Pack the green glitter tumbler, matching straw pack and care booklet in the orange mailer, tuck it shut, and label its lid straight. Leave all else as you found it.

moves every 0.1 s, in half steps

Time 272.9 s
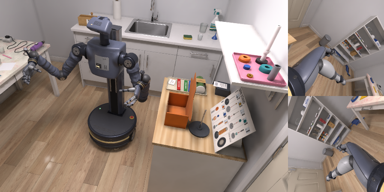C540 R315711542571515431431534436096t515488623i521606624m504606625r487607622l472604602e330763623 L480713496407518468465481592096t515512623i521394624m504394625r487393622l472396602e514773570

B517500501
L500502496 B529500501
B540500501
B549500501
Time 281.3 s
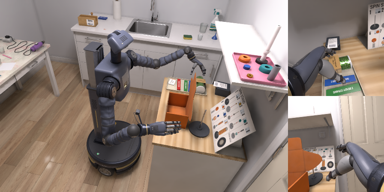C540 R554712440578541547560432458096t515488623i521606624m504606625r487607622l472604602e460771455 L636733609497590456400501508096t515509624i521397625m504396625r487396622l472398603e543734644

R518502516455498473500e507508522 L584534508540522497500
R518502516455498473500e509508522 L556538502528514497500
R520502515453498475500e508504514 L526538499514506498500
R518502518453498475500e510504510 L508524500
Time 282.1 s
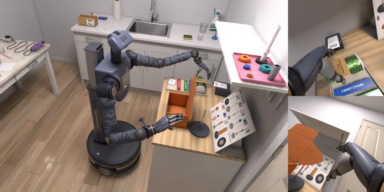C540 R561713445590534526533406509096t515488623i521606624m504606625r487607622l472604602e464773460 L646742610495596473401500517096t515509624i521397625m504396625r487396622l472398603e552727637

hold
hold
hold
L500514500
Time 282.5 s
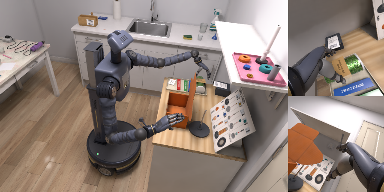C540 R561713445590534526533406509096t515488623i521606624m504606625r487607622l472604602e464773461 L646742610495596473401500517096t515509624i521397625m504396625r487396622l472398603e552727637

L498530500
L498540500
L498540500500502500500
L500532500
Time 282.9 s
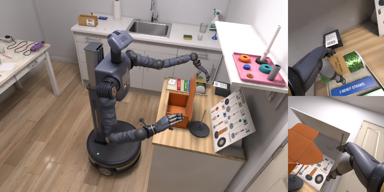C540 R561713445590534526533406509096t515488623i521606624m504606625r487607622l472604602e464773461 L645751610495596473402500518096t515509624i521397625m504396625r487396622l472398603e550731637

L500526500
L500520500
L498514500
L498506500
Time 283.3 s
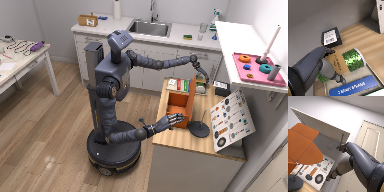C540 R561713445590534526533406509096t515488623i521606624m504606625r487607622l472604602e464773461 L645755610495596473402500518096t515509624i521397625m504396625r487396622l472398603e549733637

L500502500
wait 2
Lt500494500i500505500m500504500r500504500l500501501
Lt500487500i500513500m500512500r500512500l500507503
Lt500488500i500512500m500512500r500512500
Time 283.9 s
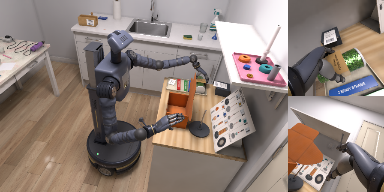C540 R561713445590534526533406509096t515488623i521606624m504606625r487607622l472604602e464773461 L645755610495596473402500518085t515503624i521404626m504402625r488402622l472400605e549733637

Lt499500500i500504500m500505500r500505500l501506503
Lt500496500l501506503
Lt500488501i500504501m500501500r500501500
Lt501481501i500508501m500503500r500502500
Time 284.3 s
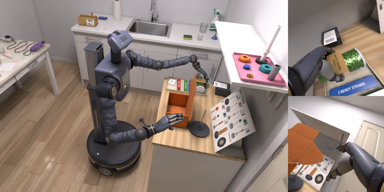C540 R561713445590534526533406509096t515488623i521606624m504606625r487607622l472604602e464773461 L645755610495596473402500518078t515500624i521407625m504406625r487406622l473409608e549733637

Lt501478500i500511500m500505500r500503500
Lt501480500
Lm500506500
Lt500481500r500504500
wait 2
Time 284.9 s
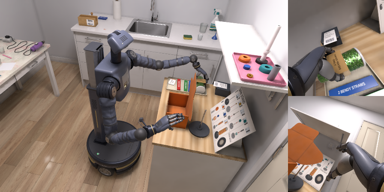C540 R561713445590534526533406509096t515488623i521606624m504606625r487607622l472604602e464773461 L645755610495596473402500518077t516498624i521407625m504406625r487406621l473410609e549733637

L500474500
L496448498
L484432494
L466428487
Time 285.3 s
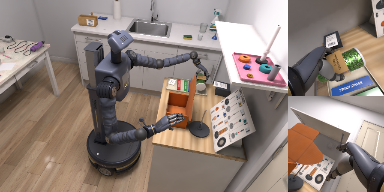C540 R562713445590534526533406509096t515488623i521606624m504606625r487607622l472604602e464773461 L643744609495596473402500518077t516498624i521407625m504406625r487406621l473410609e550730637

L437438478
L413456468
L403466465
L401468463
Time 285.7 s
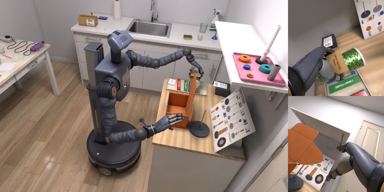C540 R562713445590534526533406509096t515488623i521606624m504606625r487607622l472604602e464773461 L624734602496596473402501518077t516498624i521407625m504406625r487407621l473410609e543733645

L399468463
L399468463
L399468463
L399468461500502502500
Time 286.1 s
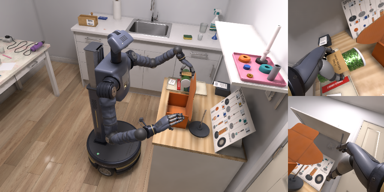C540 R562713445590534526533406509096t515488623i521606624m504606625r487607622l472604602e464773461 L602728594496596473402501518077t516498624i521407625m504406625r487407621l473410609e537736650

L401468463e487490520
L401468461e485464538
L403466457e491440546
L411468448t499481500e509442526
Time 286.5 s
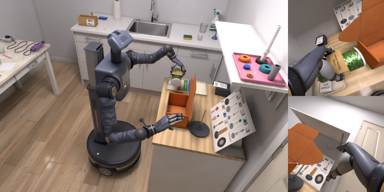C540 R562713445590534526533406509096t515488623i521606624m504606625r487607622l472604602e464773461 L583722586496596474402501518077t516498624i521407625m504406625r487407621l473410609e534729658

L442472426498502502500e542452487
R500500498 L479476405e571458450
L513482396e580464428
L531490395e574472416
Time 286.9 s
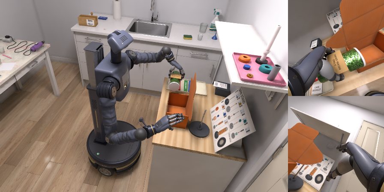C540 R562713445590534526533406509096t515488623i521606624m504606625r487607622l472604602e464773461 L577717564494596473402500519077t515498624i521407625m504406625r487406621l473410609e547719649

L529496393e565486404
L521498391e556484408
L509502390e546476413
L497504390e538482409
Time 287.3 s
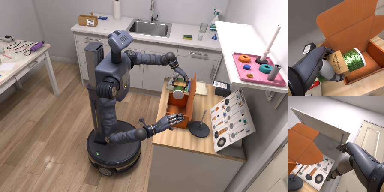C540 R562713445590534526533406509096t515488623i521606624m504606625r487607622l472604602e464773461 L581717543494596473402499519077t515498624i521407625m504406625r487406621l473410609e559715629

L489506390e531492401
L487506396
L490504416
L492502440
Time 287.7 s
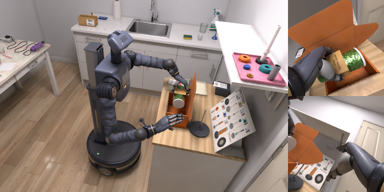C540 R561713445590534526533406509096t515488623i521606624m504606625r487607622l472604602e464773461 L579719519494596473402499519077t515498624i521407625m504406625r487406621l473410609e565713608

L495502470
hold
hold
hold
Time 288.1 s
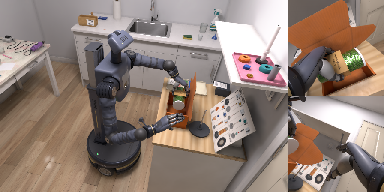C540 R561713445590534526533406509096t515488623i521606624m504606625r487607622l472604602e464773461 L578719517494596473402500519077t515498624i521407625m504406625r487406621l473410609e565713604

L500522502
L500546500
L502562500
L502568500
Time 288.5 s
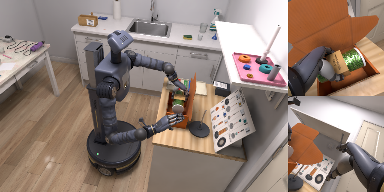C540 R561713445590534526533406509096t515488623i521606624m504606625r487607622l472604602e464773461 L579730517494596473402500519077t515498624i521407625m504406625r487406621l473410609e564719607

L500572502
L500570502e487530520
L500570500
L502568500
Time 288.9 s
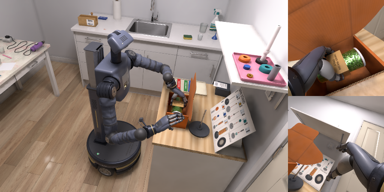C540 R561713445590534526533406509096t515488623i521606624m504606625r487607622l472604602e464773461 L579746517494596473402500519077t515498624i521407625m504406625r487406621l473410609e560727611

L502554500
L500536500
L498524500
L500516500
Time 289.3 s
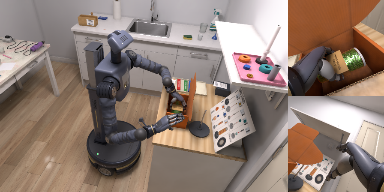C540 R561713445590534526533406509096t515488623i521606624m504606625r487607622l472604602e464773461 L579754517494596473402500519077t515498624i521407625m504406625r487406621l473410609e558732613

hold
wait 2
Lt500489501i499507501m500503500r500503500
L498496500t500498500i500501500m500501500r500501500
L498494500t500501500i500499500m500499500r500499500l500499500
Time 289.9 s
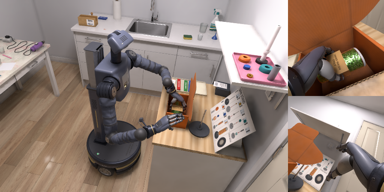C540 R561713445590534526533406509096t515488623i521606624m504606625r487607622l472604602e464773461 L579755517494596473402500519078t515499624i521407625m504406625r487406621l473410609e558732613

L500490500t500502500i500497500m500497500r500497500l500497499
L500482500t500503500i500496500m500496500r500496500l500496499
L498474500t500506500i500494500m500494500r500494500l500492497
L498458500i500495500r500495500l499492496
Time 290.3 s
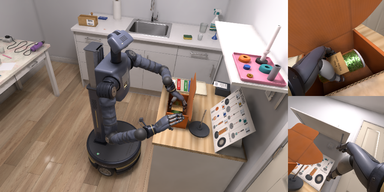C540 R561713445590534526533406509096t515488623i521606624m504606625r487607622l472604602e464773461 L579751517495596473402500519087t515504624i521402625m504402625r487402621l473406608e559731612

L498442500
L496424502e518458486
L494416502l499496498e520450483
L494420502
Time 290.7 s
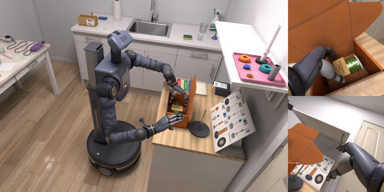C540 R561713445590534526533406509096t515488623i521606624m504606625r487607622l472604602e464773461 L578735517495596473402500519093t515507624i521399625m504399625r487399621l473403606e562722609

L496434500
L498462500
hold
hold
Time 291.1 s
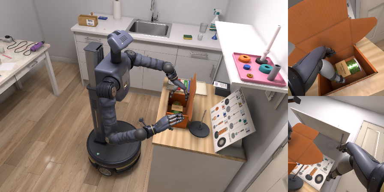C540 R561713445590534526533406509096t515488623i521606624m504606625r487607622l472604602e464773461 L577726517495596473402500519093t515507624i521399625m504399625r487399621l473402606e564718607

hold
Lm500501500
Lt500501500i498499500m500514499r500508501l500499500
Lt500503499i496497499m501542484r500530495l501518504
Lt500504499i495497499m502552461r502556470l505548494
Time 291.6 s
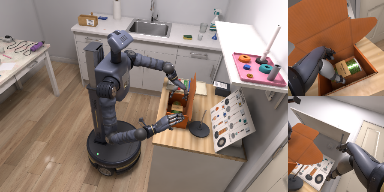C540 R561713445590534526533406509096t515488623i521606624m504606625r487607622l472604602e464773461 L577727517495596473402500519080t514509624i518397625m504432616r487422619l473414609e564718607

Lt501504499i497497499m502536455r503549453l507557468
Lm502514468r503525454l504534454
Li499500500r501505475l501510467
Lm500501495l500500486
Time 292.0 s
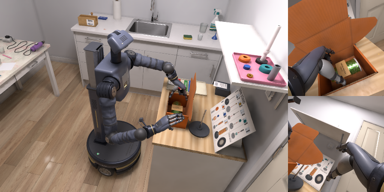C540 R561713445590534526533406509096t515488623i521606624m504606625r487607622l472604602e464773461 L577727517495596473402500519072t515513623i515394624m506456575r490460568l478461565e564718607

Lr500500497l501500498
L502502514t500487502i500508502l501499496
L509506540t500483502i500511502l500499496
L518512568i500512501
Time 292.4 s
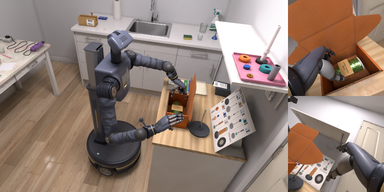C540 R561713445590534526533406509096t515488623i521606624m504606625r487607622l472604602e464773461 L579728523495596473402500519053t516499625i515404626m506457574r490460566l479461560e563719611

L525518591t500490500i500511500
L527520603t500490499i500510499e465510609
L527520605t500489500i500510500e457504611
L529520603t500489500i500512500e449502609
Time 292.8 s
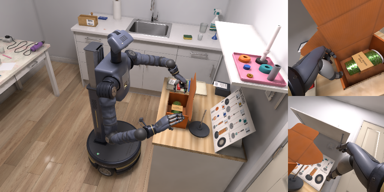C540 R561713445590534526533406509096t515488623i521606624m504606625r487607622l472604602e464773461 L585732545495596473402500519034t515486625i515418625m506457574r490460566l478461560e556721633

L533522603t500490500i500512500e443498602
L537522603500500500500t500497499i500505499e439490594
L539520601t501483496i502518496m500500498r500499498l501500498
L541520601t500498500i500503500m500500501r500499500l501500500
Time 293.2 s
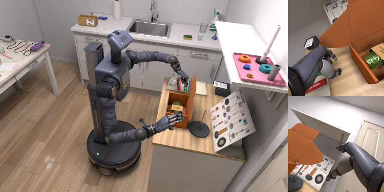C540 R561713445590534526533406509096t515488623i521606624m504606625r487607622l472604602e464773461 L593737568495596472402500519012t516473623i516434624m506457573r490460565l479461559e543719654

L545522599t500488498i501513498m500500499r500500499l500500499
L547522599498498500500t499506502i499494502m500500501r500500501l500500501
L547520599
L547520597500500500500
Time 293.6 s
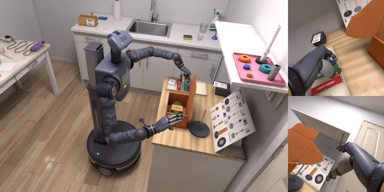C540 R561713445590534526533406509096t515488623i521606624m504606625r487607622l472604602e464773461 L604742590494596472402500518018t515476625i516430625m506457574r490460566l479461559e530714666

L547522597
L547530593
L542542585
L530552561
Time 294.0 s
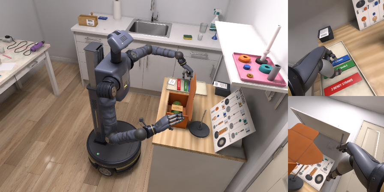C540 R561713445590534526533406509096t515488623i521606624m504606625r487607622l472604602e464773461 L613749610494596471402500519020t515478625i515429626m506457574r490460566l479461560e525712670

L513554530
L504540508
L500518502
hold
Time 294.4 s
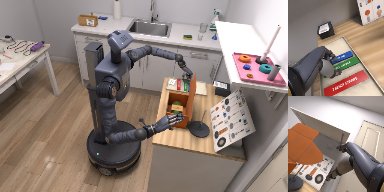C540 R561713445590534526533406509096t515488623i521606624m504606625r487607622l472604602e464773461 L614757612494596472402500519020t515478625i515429626m506457574r490460566l479461560e524713671

hold
hold
hold
L498518498
L496536498
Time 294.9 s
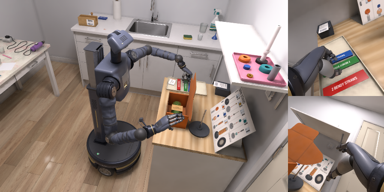C540 R561713445590534526533406509096t515488623i521606624m504606625r487607622l472604602e464773461 L614759612495596472402500519020t515478625i515429626m506457574r490460566l479461560e523714671

L496540500
L498536500
L500528500
L500518498
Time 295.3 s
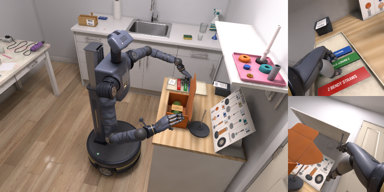C540 R561713445590534526533406509096t515488623i521606624m504606625r487607622l472604602e464773461 L614766612494596472402500519020t515478625i515429626m506457574r490460566l479461560e523715671

L500508498
L500502500
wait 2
Lt500493500i500506500
hold
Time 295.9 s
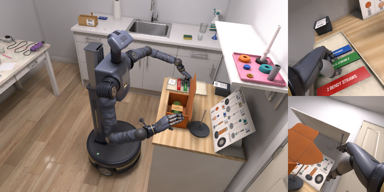C540 R561713445590534526533406509096t515488623i521606624m504606625r487607622l472604602e464773461 L614767612494596472402500519016t515475625i515432626m506457574r490460566l479461560e523716670

Lt500494500i500506500
Lt500495499i500504499
Lt501491497i501508497m500500497r500500497l500500498
Lt500490497i501510497
Lt500489497i501511497m500500497r500500497l501500497
Lm500500497r500500497
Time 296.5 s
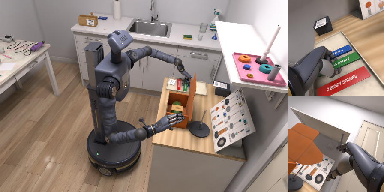C540 R561713445590534526533406509096t515488623i521606624m504606625r487607622l472604602e464773461 L614767612494596472402500519013t515473624i515433625m506457571r490460563l479461557e523716670

Lt501492499i501508499m500500497r500500497l501499498
Lt501495499i501505499m500500497r500500497l500500498
Lr500499498l500500498
L500486500l500500499
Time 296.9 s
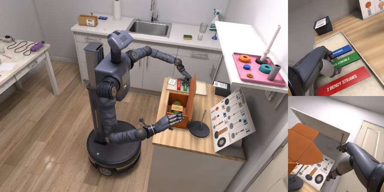C540 R561713445590534526533406509096t515488623i521606624m504606625r487607622l472604602e464773461 L614767612494596472402500519014t515474625i515433625m506457567r491460560l479460554e523716670

L500462500r499499500
L496442494
L490430482e502476504
L481428463
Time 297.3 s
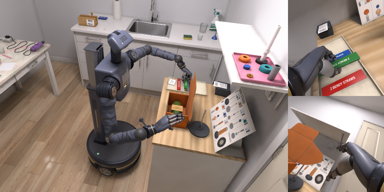C540 R561713445590534526533406509096t515488623i521606624m504606625r487607622l472604602e464773461 L613756610495596472402500519014t515474625i515433625m506457567r490459560l479460554e523712671

L468432439
L460438423
L458440417t500493499i500507499m500499501
L456444415m500499500
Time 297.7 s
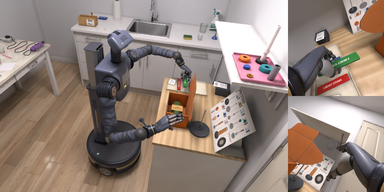C540 R561713445590534526533406509096t515488623i521606624m504606625r487607622l472604602e464773461 L605741595495596472402500518014t515473625i515433625m506456567r490459560l479460554e527712669

L456448413t500491498i501509498m500499499r500499499l500499499
L454456409t501491498i502510498m500500498r500499498
L451466407t501490497i502511497m500500497r500499498l500499498
L449476403r500499498
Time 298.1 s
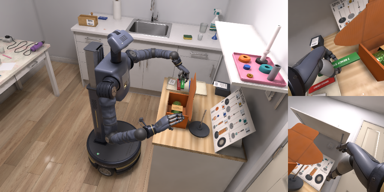C540 R561713445590534526533406509096t515488623i521606624m504606625r487607622l472604602e464773461 L594731575495596472402500518014t515473625i515433626m506456565r490458558l478459553e538716660

L449484401m500499498r500499498l500499498e560512436
L455490399t501489498
L461496397
L469500393t501490498i501508498
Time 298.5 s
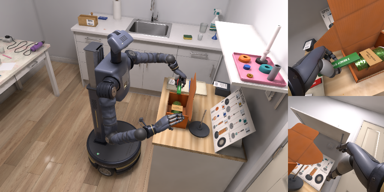C540 R561713445590534526533406509096t515488623i521606624m504606625r487607622l472604602e464773461 L584729552495596472402500518014t515473625i515434625m506455563r490457556l478458551e551719643

L477504391498500500500t501491498i501507498
L483506390t501494499i501505499m500501501r500500501l501501501
L487508392m500501503r500501502l501501502
L487508404m500501503r500501503l501501503e524496409
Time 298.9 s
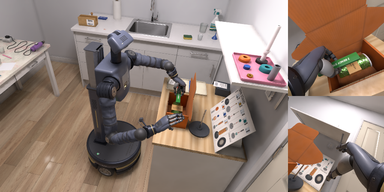C540 R561713445590534526533406509096t515488623i521606624m504606625r487607622l472604602e464773461 L580730531494596471402500518014t515473625i515433625m506456564r490457557l478459552e561721619

L490506426i500506499m500500503
L495502456i500507499
L498502484i500506499
Lt500495499
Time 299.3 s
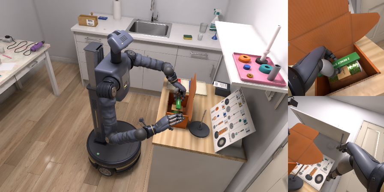C540 R561713445590534526533406509096t515488623i521606624m504606625r487607622l472604602e464773461 L578731517495596471402500518014t515473625i515433626m506456567r490458559l479459554e563720608

Lr500500501
hold
L500510500
L502528500
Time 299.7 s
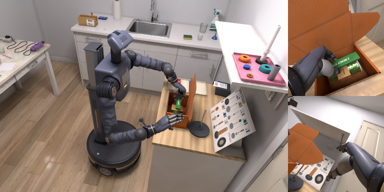C540 R561713445590534526533406509096t515488623i521606624m504606625r487607622l472604602e464773461 L578732517495596471402500518014t515473625i515433626m506456567r490458560l479459554e563721609

L502546500
L502554500
L502548500
L502534502
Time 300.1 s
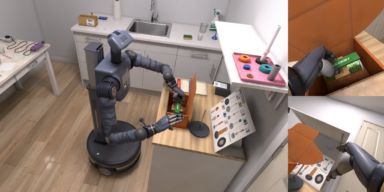C540 R561713445590534526533406509096t515488623i521606624m504606625r487607622l472604602e464773461 L579743517494596471402500519014t515473625i515433626m506456567r490458560l479459554e560727611

L500522502
L500518500
L500510498
L500504500
